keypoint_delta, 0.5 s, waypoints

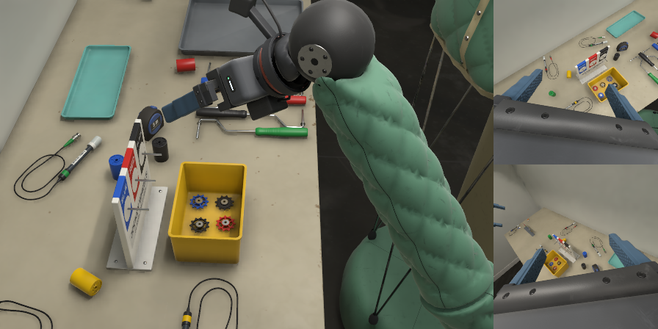R -80 394 1160, -62 40 -68, -73 3 68, 110. L -50 477 582, -66 66 35, 66 30 69, 110. Camera 1762, 0 71 70, 100 0 0

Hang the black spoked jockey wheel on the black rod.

R500500501500500499500500499 L431548600582551437521520576
